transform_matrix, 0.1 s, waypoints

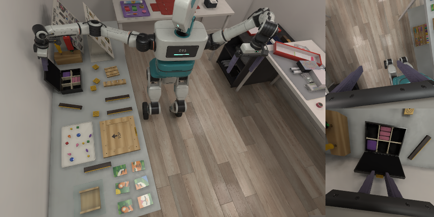R 76 -876 195, 4 -29 -96, 99 12 0, 39. L 379 276 425, 0 0 -100, 0 -100 0, 128. Base. Camera 1001 -331 1121, -50 16 -85, 14 98 10
right matrix: -0.117 0.992 0.038 0.076 0.949 0.123 -0.289 -0.876 -0.291 0.002 -0.957 0.195; gripper: 0.039
left matrix: 1.000 -0.002 0.000 0.379 -0.002 -1.000 0.000 0.276 0.000 0.000 -1.000 0.425; gripper: 0.128
base: 0.000 0.000 0.000

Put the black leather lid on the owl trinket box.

right matrix: -0.115 0.993 0.037 0.076 0.950 0.121 -0.289 -0.876 -0.292 0.002 -0.957 0.196; gripper: 0.023
left matrix: 1.000 -0.002 0.000 0.378 -0.002 -1.000 0.000 0.275 0.000 0.000 -1.000 0.425
